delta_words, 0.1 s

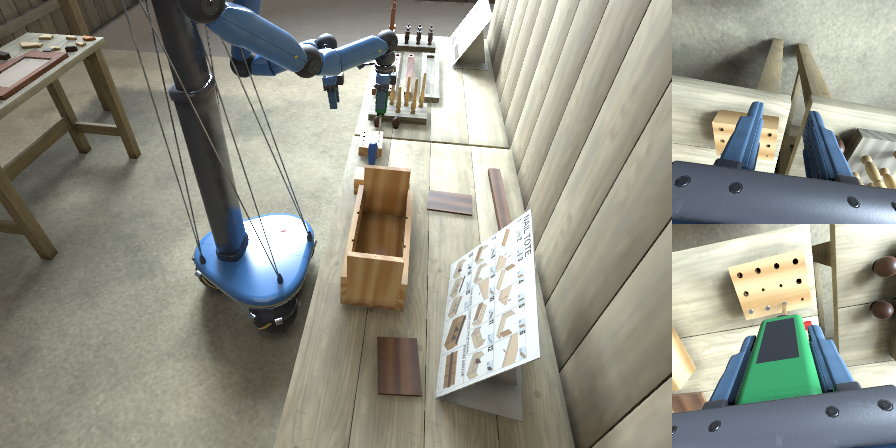R 165 798 1478, -1 100 0, 16 0 99, 46. L -10 832 1543, 12 99 -1, 16 -1 99, 40. Base. Camera 993, 0 69 72, 100 1 0

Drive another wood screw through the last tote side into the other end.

R up 5 close 10 L right 0 B500500500
